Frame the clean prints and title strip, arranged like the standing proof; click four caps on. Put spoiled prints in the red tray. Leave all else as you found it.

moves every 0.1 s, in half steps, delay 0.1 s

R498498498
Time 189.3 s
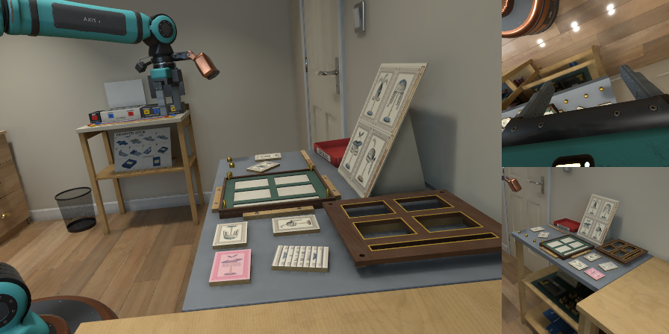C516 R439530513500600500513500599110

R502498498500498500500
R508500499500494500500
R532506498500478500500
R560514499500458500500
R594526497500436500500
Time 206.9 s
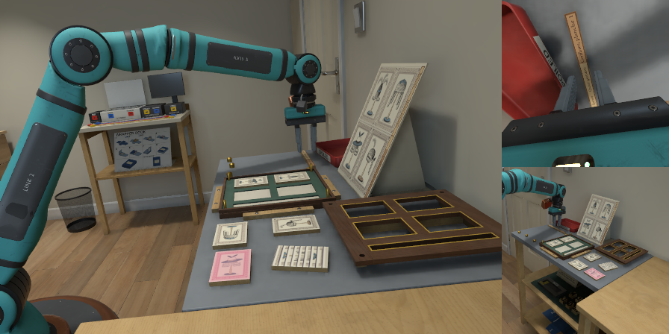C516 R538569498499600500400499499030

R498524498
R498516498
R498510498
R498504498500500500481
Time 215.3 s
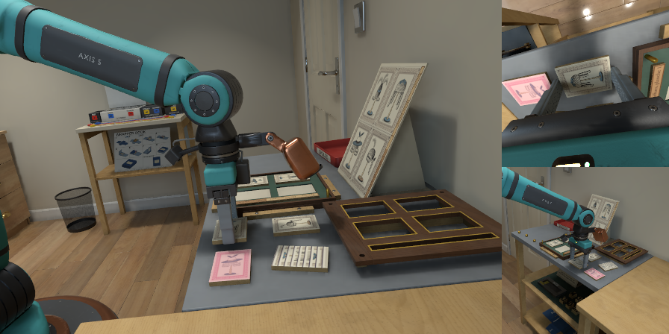C516 R488568388500600500497500600080

R549438561500424500500
R571464586500402500500
R589486608500388500500
R597494621502384500500
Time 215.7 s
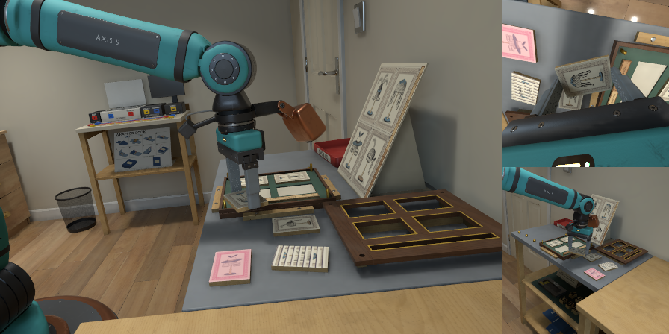C516 R499560401500600499446501584080

R601498625502382500500
R597502621502384500500
R583518605502392500500
R566532583502404500500
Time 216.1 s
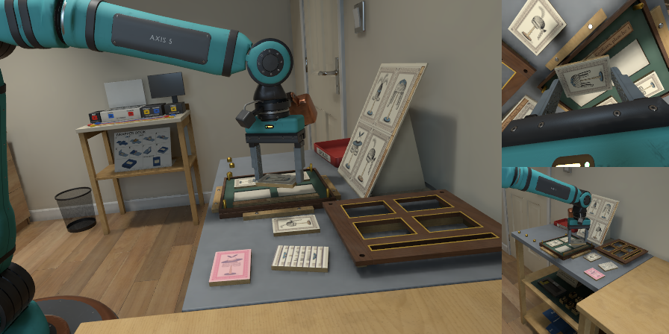C516 R516561422500600499404500529080

R540540552502432500500
R521534526502462500500
R507520507
hold
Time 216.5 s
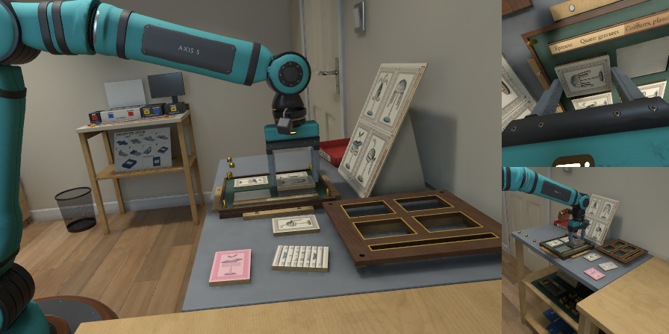C516 R521567429500600500400500498080

R498500500500498500500
hold
hold
R498502498
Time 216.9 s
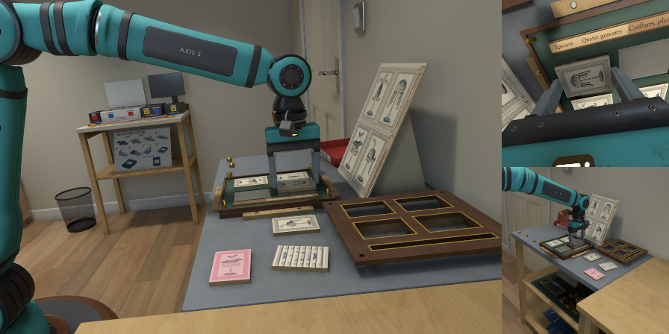C516 R521568429500600500400500497080

R498508496
R498510498
R498508498
R498506500
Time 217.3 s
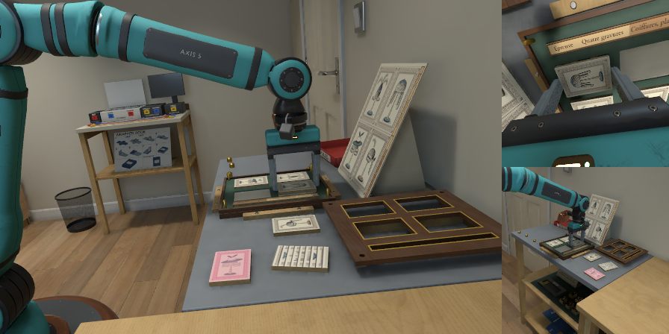C516 R521570429500600500400500498080

R498504498
hold
hold
R498500498500500500510
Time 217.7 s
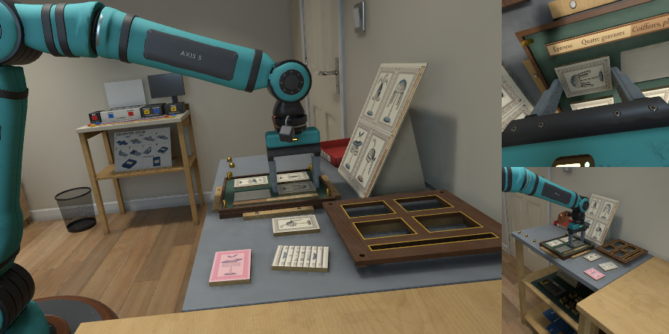C516 R521570429500600500400500497080

R498500500500500500508
hold
R498498500
R498496498
R498484498
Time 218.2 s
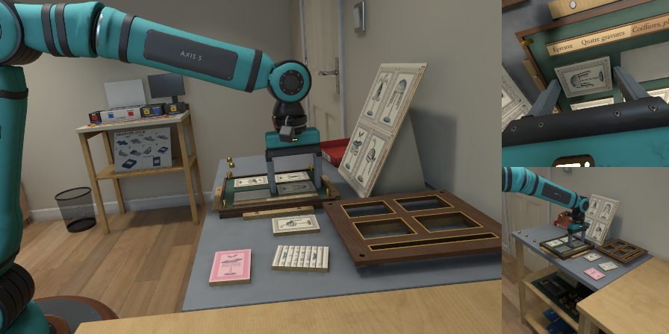C516 R521570429500600500400500498088

R498468496
R496448480
R491438461500502500500
R489450423
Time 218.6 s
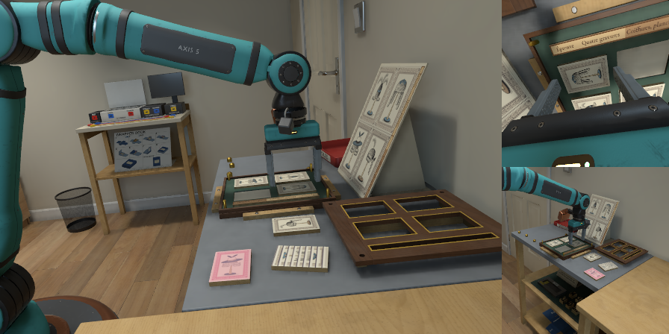C516 R521563426500600500400500498088

R483472391500504500503
R482492365500504500500
R479498359500504500500
R481508373
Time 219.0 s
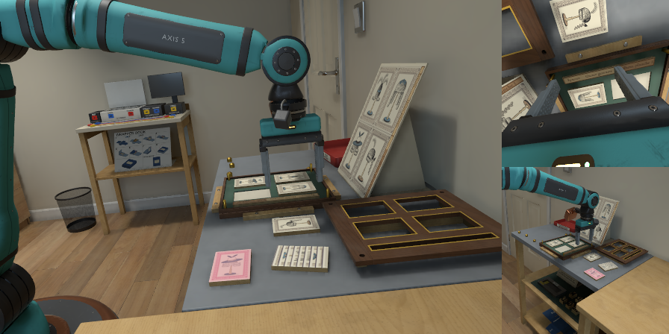C516 R518560405500600501400500500091

R484518397
R490526435498502500500
R494526464
R497518488
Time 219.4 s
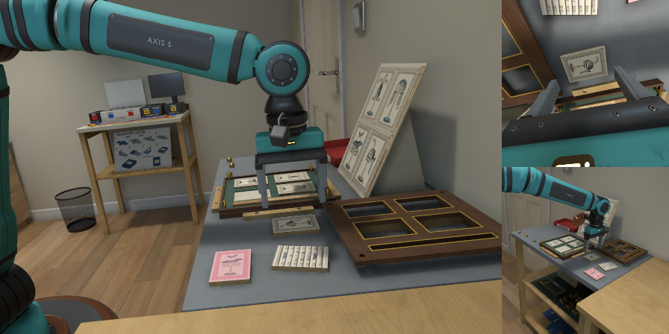C516 R516564391500600500400500501091

hold
hold
hold
R498508500
R498520500
